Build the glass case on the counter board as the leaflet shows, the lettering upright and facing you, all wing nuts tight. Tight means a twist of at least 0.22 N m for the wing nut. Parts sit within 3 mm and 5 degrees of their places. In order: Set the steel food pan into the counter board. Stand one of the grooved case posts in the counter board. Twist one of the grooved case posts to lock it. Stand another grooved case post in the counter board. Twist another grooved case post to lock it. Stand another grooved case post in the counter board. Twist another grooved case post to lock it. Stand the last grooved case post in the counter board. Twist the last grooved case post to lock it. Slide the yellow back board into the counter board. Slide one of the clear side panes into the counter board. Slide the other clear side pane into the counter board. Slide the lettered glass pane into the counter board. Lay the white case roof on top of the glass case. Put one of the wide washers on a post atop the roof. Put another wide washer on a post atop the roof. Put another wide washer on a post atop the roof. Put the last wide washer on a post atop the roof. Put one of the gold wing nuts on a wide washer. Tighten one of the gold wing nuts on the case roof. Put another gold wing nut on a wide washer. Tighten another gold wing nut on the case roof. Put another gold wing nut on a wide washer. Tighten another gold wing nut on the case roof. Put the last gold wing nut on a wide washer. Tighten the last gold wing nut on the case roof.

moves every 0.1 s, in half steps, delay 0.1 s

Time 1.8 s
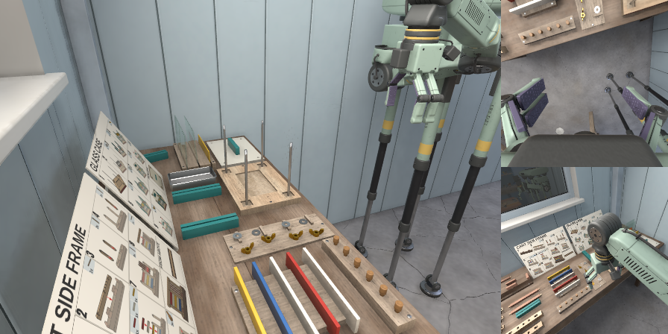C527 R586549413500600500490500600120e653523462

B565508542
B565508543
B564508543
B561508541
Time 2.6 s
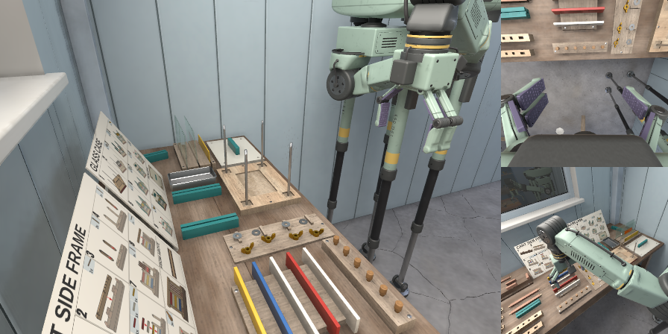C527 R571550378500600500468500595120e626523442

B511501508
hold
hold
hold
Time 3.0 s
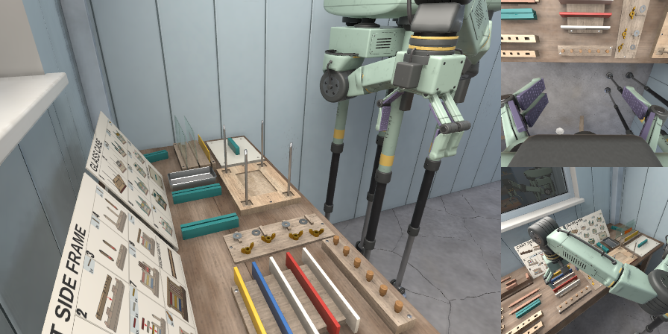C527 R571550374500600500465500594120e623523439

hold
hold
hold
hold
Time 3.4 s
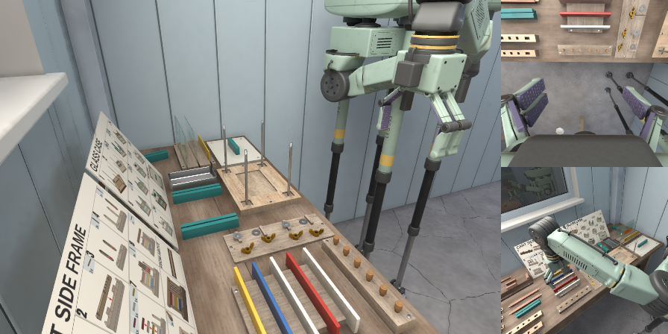C527 R571550374500600500465500594120e623523439

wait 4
R483506515500500500477e504490507
R462514534e507482512
R438522552e505488509
R423528566e498496501
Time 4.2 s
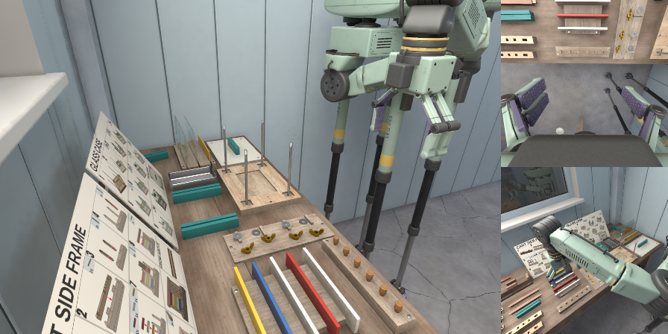C527 R567551377500600500465500594115e624522440

R413532574e492504493
R413532574e485504490
R413530574e478504485
R413530574e472502484
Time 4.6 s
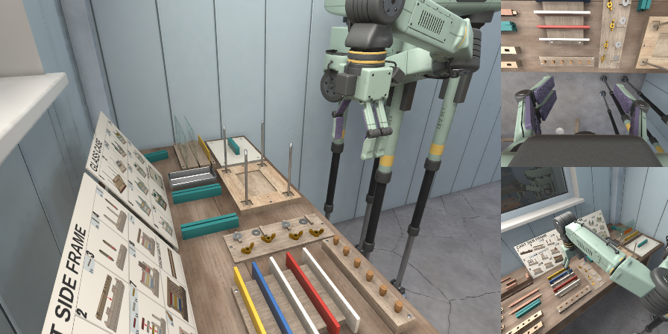C527 R552557389500600499465501594097e622521439

R413532574e466502481
R413532574e458500480
R413532574e453512474
R413532576
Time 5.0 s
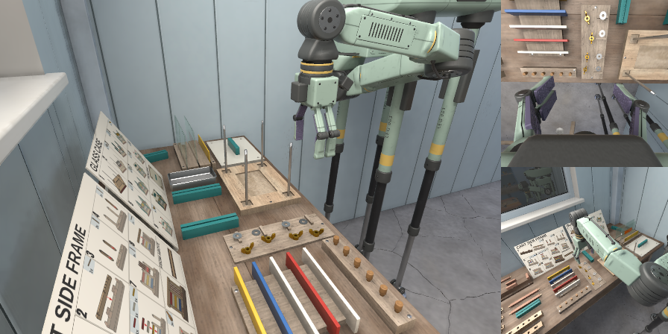C527 R534563404500600499465501594097e615521436

R415530573
R413532574
R413532574e427498482
R415532573e425496486
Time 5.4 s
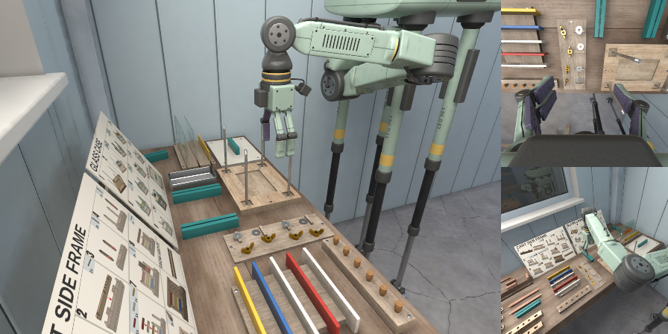C527 R513571422500600500465501594097e602523430

R413530574e417498488
R413532574e412502491
R413532574e407502496
R413530574e405506500
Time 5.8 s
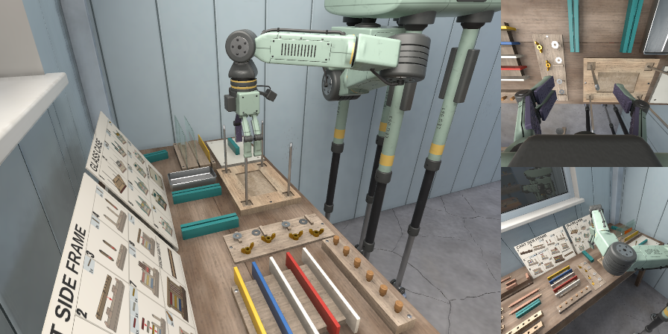C527 R495577437501600500465500594097e585523427

R415530573e404508505
R415532573e402510511
R415532573e402510518
R413530574e400512523
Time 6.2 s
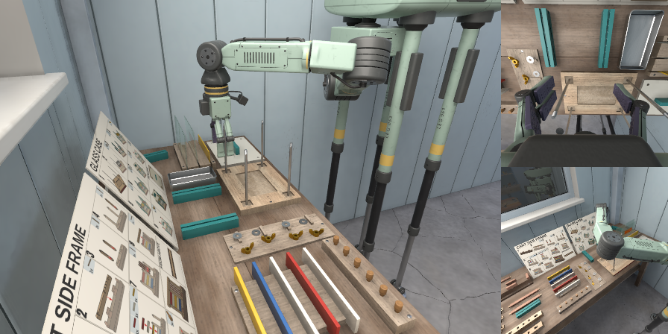C527 R477584452501600500465500594097e564524428

R415530573e402514530
R417530572e406516534
R423532566e413520537
R427532561e418524538
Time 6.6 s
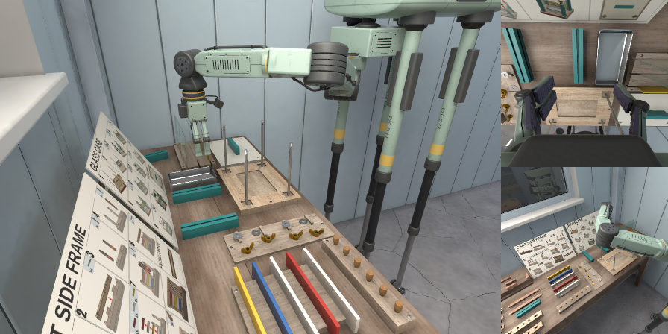C527 R459591468501600500465500594097e542527434

R431546556e427528538
R441562550e435534536
R463566531e459534521
R485560511
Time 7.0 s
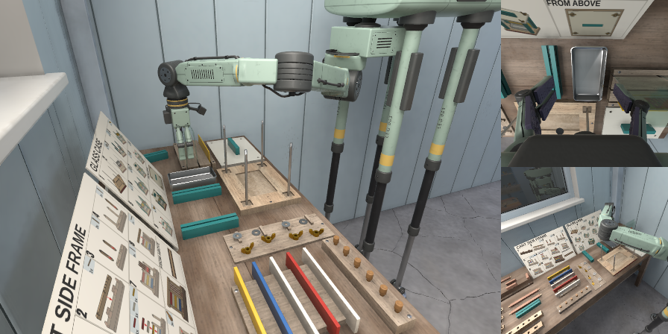C527 R444600480501600500465500594097e526533442

R499536498
hold
R502500499
hold
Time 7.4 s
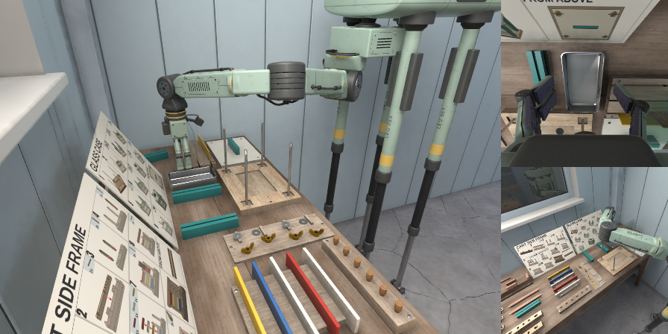C527 R442608481500600500465500594097e524537443

hold
hold
hold
R502512499
R505528497
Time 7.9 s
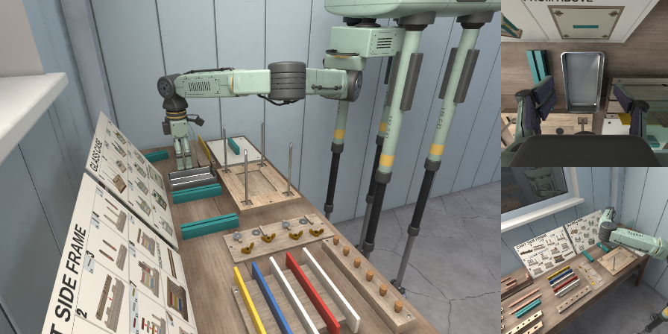C527 R443608481500600500465500594097e524537443

R507550496
R505560497e500526496
R502562499e497524499
R502554499
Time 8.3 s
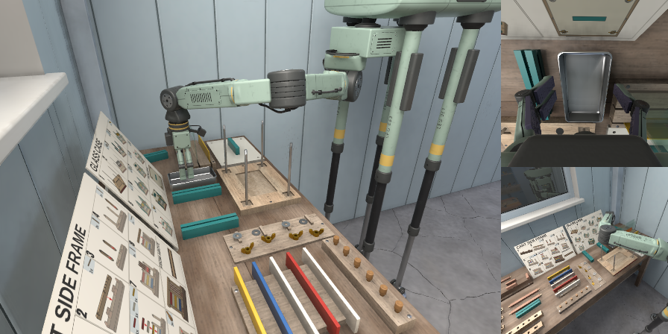C527 R444619480500600500465500594097e524541442

R500536500
R500518500
R500508500
hold
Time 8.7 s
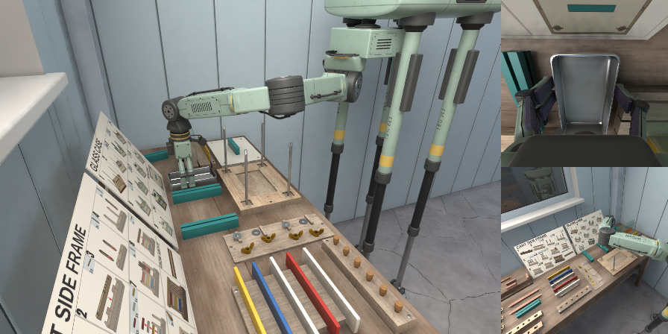C527 R444626480500600500465500594097e523545442

hold
R500500500500500500460
R500500500500500500460
R500500500500500500460
R500500500500500500460
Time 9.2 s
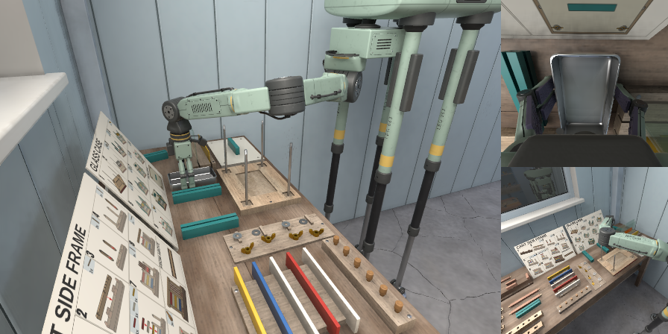C527 R444626480500600500465500594091e523546442

R500500500500500500490
R500500500500500500490
R500500500500500500490
hold
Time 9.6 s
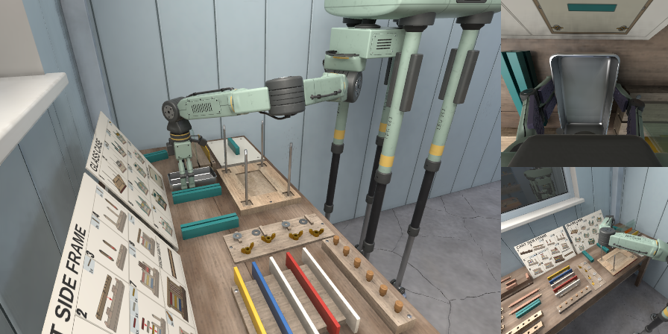C527 R444626480500600500465500594089e523546442

hold
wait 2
R500476500
R500450500
R500416500e507456500
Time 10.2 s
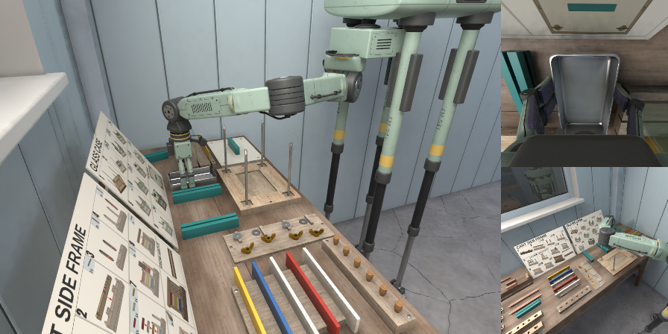C527 R444625480500600500465500594089e524545442

R500396500e506446503
R500384500e508440507
R500382500e508444509
R500384500e507446512
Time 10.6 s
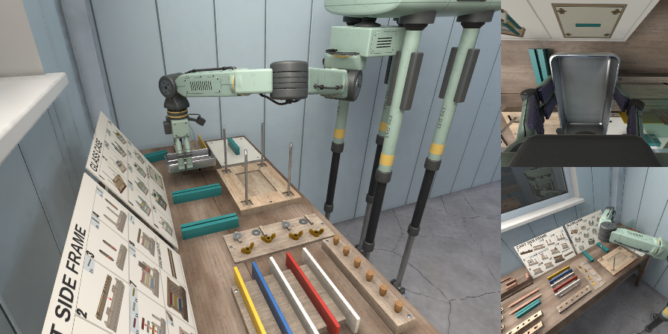C527 R444605480499600500465500594089e525535442

R503390501499504498500e507450512
R509398499500508500500e511454510
R519408501500514500500e516460504
R534422499500526500500e528466496
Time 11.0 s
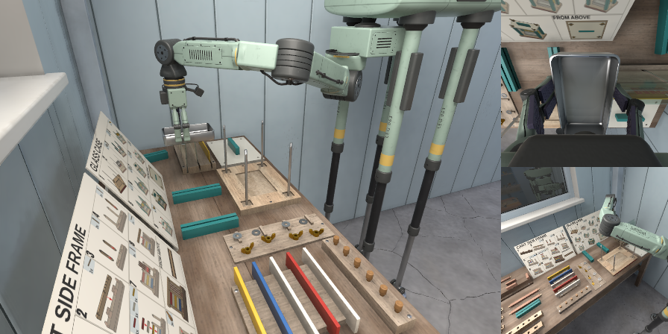C527 R444584481500600500467500594089e528524444

R550436499501540497500e536474486
R575456498501558497500e555486471
R596474497500574500500e570500457
R609490497500584500500e578514452
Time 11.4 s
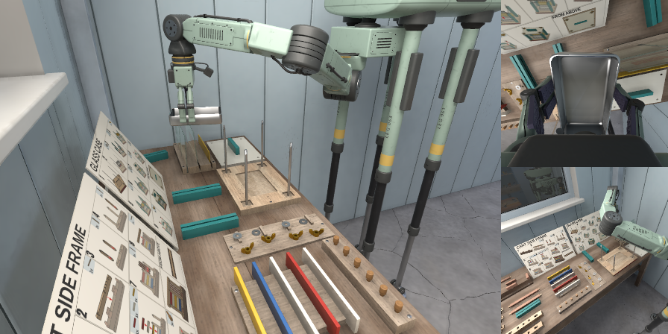C527 R455568480500600500495500600089e536518441

R616498497501588497500e578526452
R618502496500590496500e578536455
R615502498501588497500e575540461
R606512499501582497500e571540468
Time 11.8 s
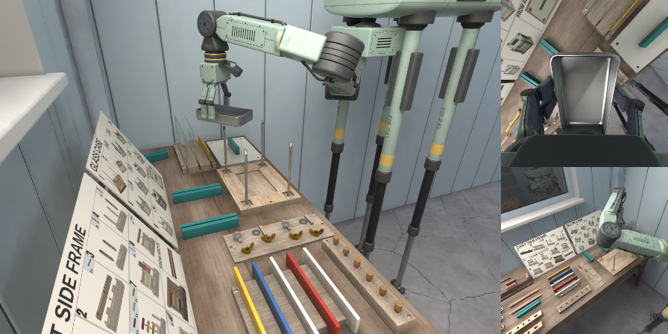C527 R479566480498600499555501583089e553523431

R594526498501574497500e575520477
R571548498501556497500e563518484
R550566499501538497500
R528584500501522497500
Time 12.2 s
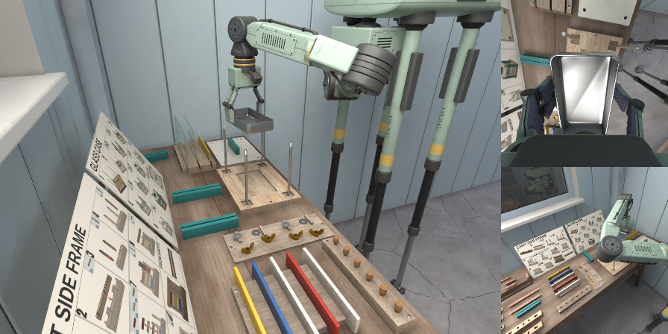C527 R498572480499600500589501545089e569529426

R514598501499512498500e511552487
R505604501e504548491
R503610501e504554491
R500612500e502556492
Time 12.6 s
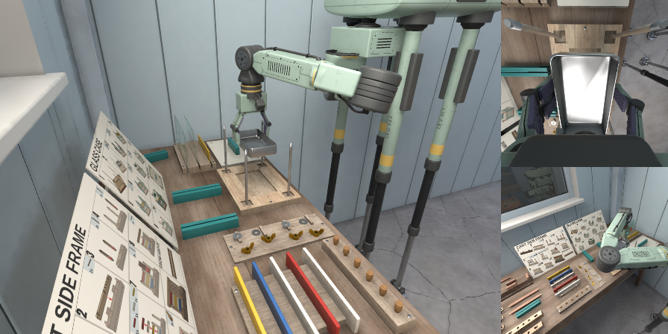C527 R502591480500600500594500535089e572540423

R500610500e502554496
R501594502e501544497
R500564500
R500528500
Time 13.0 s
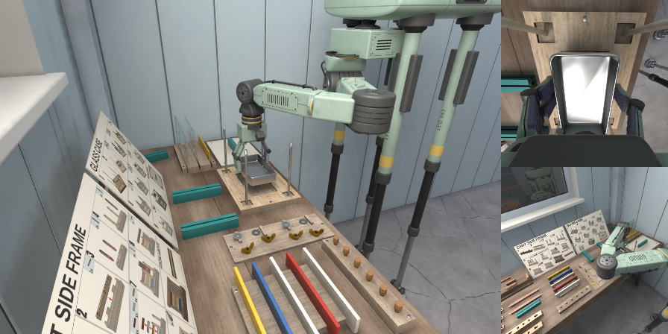C527 R502615480500600500594500535089e572551422

R502510499
R502500499
hold
hold
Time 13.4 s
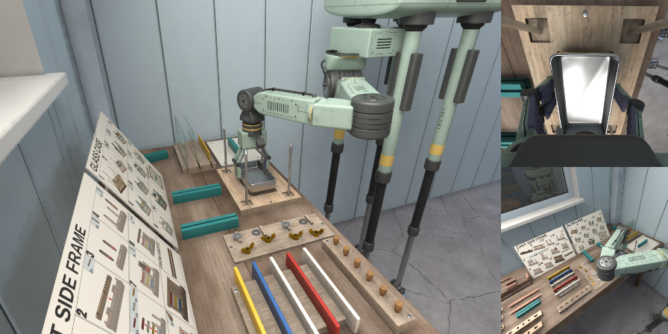C527 R502618480500600500594500535089e572553422

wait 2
R501504497
R501508497503500501500
R501510497
R502508499
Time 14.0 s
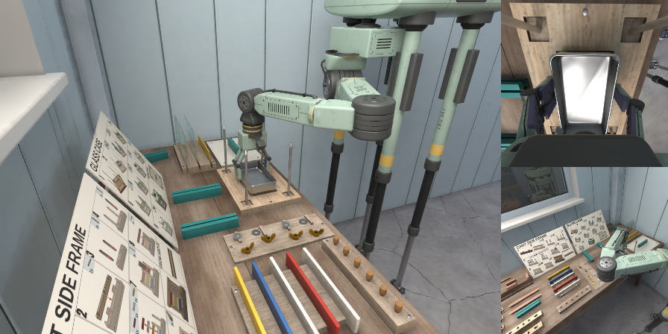C527 R502620479500600501594500535089e573554422

R500508500
hold
R500502500
hold
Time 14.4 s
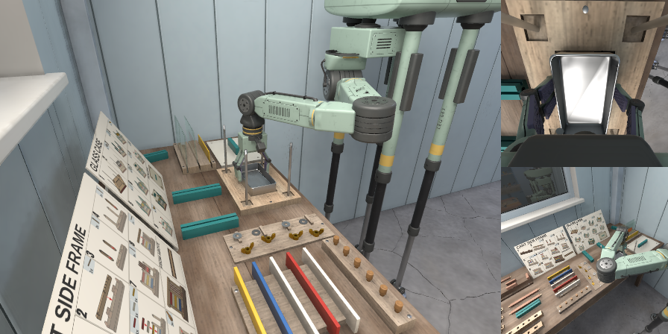C527 R502621479500600501594500535089e573555422

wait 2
R500494500
R500490500
R501490502
R503494501
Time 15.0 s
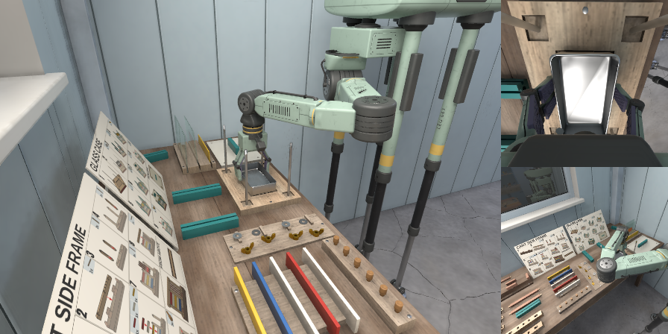C527 R502620479500600501594500535089e573555422

R503500501
R502506499
R500508500
R500506500
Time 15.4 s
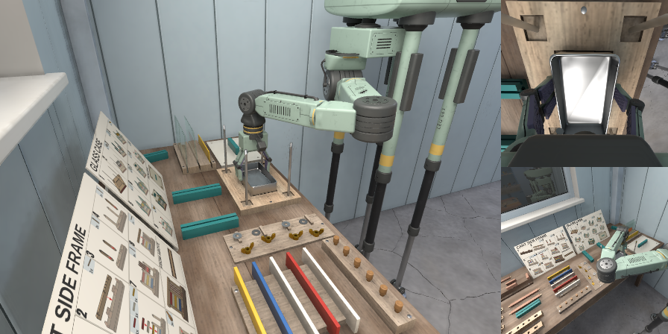C527 R503620479500600501594500535089e574555422

hold
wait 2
R500498500
R500494500
R498492501
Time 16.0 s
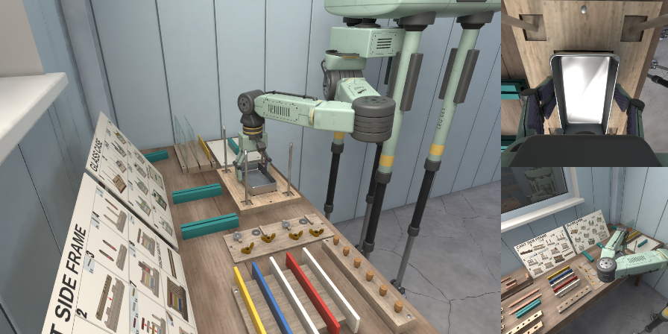C527 R503621479500600501594499535089e573555422

R497494502
R496500500
R499506498
R500508500
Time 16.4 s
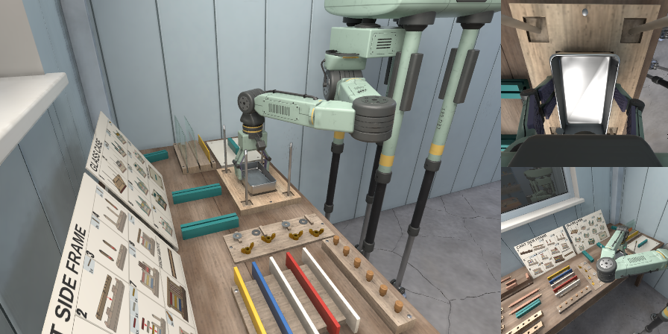C527 R502620480500600501594500535089e573555422

hold
R500502500
hold
hold
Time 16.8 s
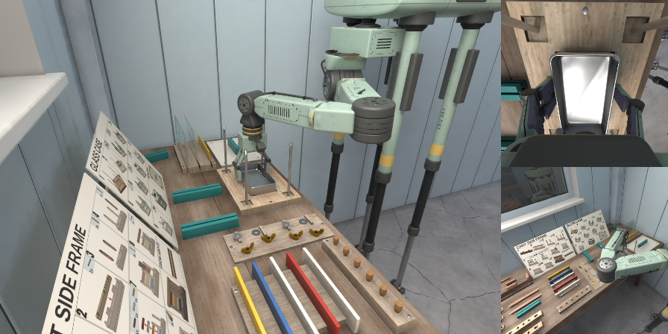C527 R502621479500600501594500535089e573556422

hold
R500502500
R500506500
hold
R500502500500500500516
hold
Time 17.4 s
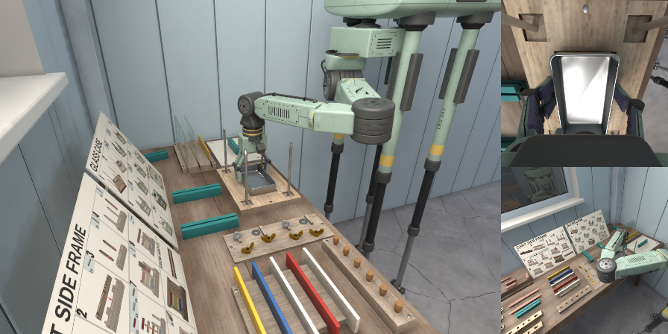C527 R502622479500600501594500535089e573556422

hold
hold
hold
hold
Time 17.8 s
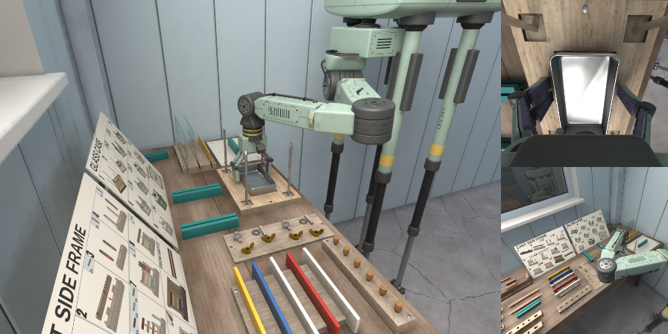C527 R502622479500600501594500535105e573556422

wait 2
R500478500
R498454501500498500460e497472499
R490424506500492500460e487456501
R479406512500482500460e472450504
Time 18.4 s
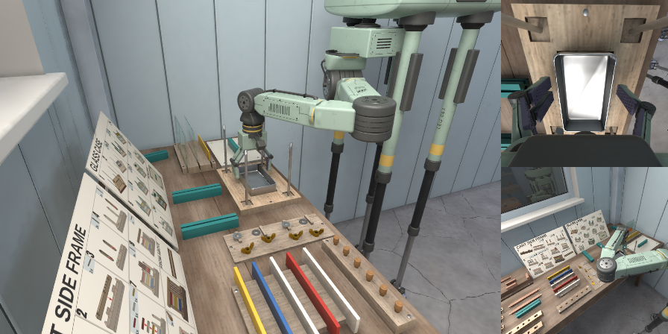C527 R502617479500600501593500536105e573554422

R472396516500476500460e464442509
R471398517499474498460e459440512
R465400520499472498460e455438515
R459406521500470500500e453440518
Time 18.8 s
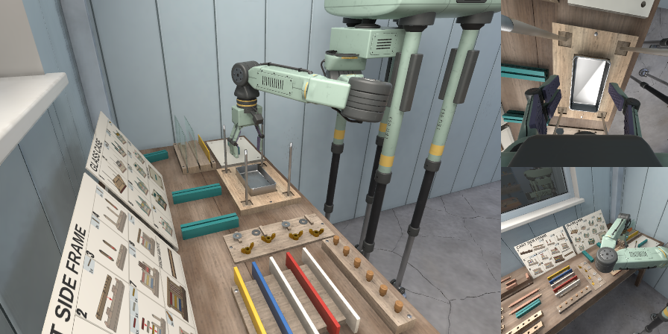C527 R498600482499600501588500547082e566542424

R452422525500468500500e447446524
R444434530500466500500e438450529
R433450539502464499500e431456533
R423464543500462500500e424460540
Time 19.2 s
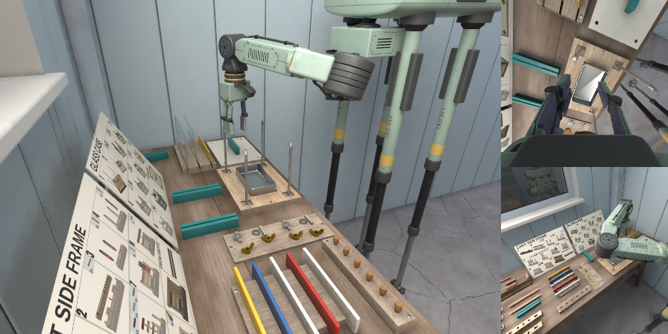C527 R488580488499600500574500568047e555530428

R418482546500460500500e420468546
R409490551500458500500e416472554
R406496553500458500500
R404500554499458503500
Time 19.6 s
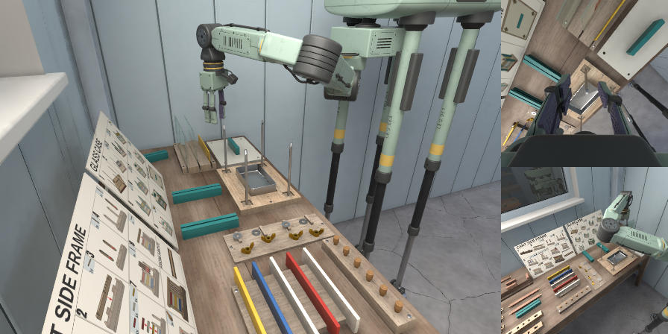C527 R470574497500600501551499586047e538523438

R404502554499458503500
R402502555499458503500e422494573
R402502555499458503500e427496577
R402502555499458503500e430502582
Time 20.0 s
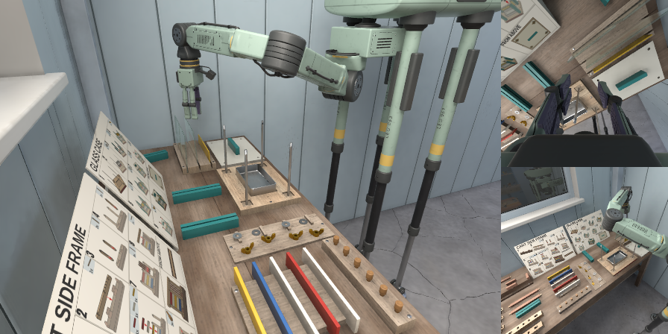C527 R450574508501600500523500597047e520521452

R406504553499458503500e434510585
R407510552499458503500e438514589
R413520546499460503500e445520588
R422532541499464503500e452530581
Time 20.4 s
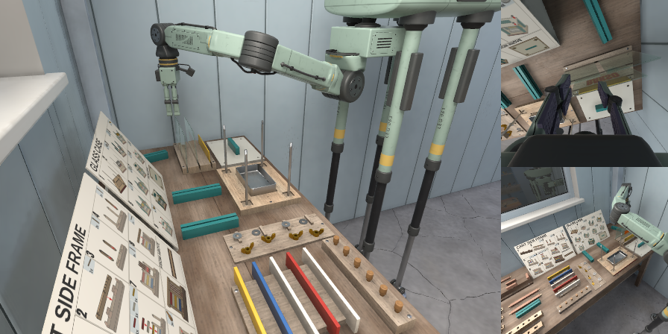C527 R432574518501600500496500600047e505523471

R431550536501464502500e458536575
R437566535501464502500
R446582527499468503500
R454596524499470503500
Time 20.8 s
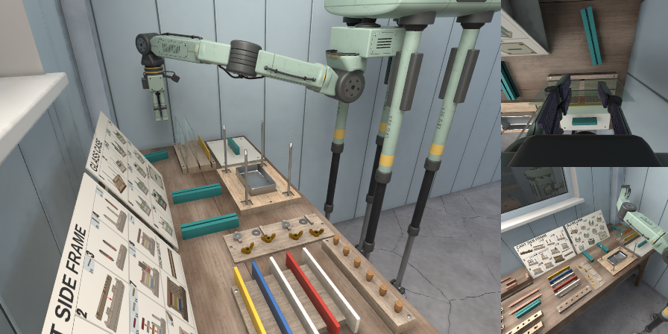C527 R415584528501600501466500594047e496530488

R460604519498472501500
R466604517498474501500
R478588510499482503500e489542529
R490566503499492503500
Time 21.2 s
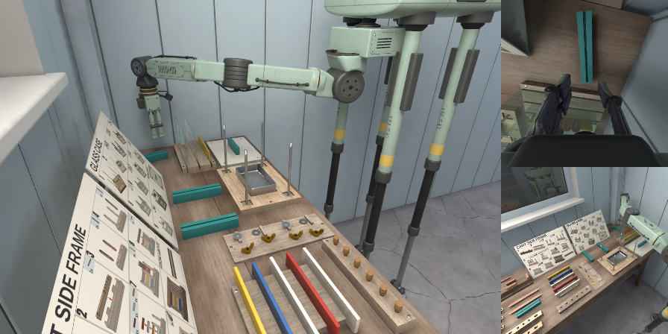C527 R407601532501600500450500586047e490543500

R496534498
hold
hold
hold
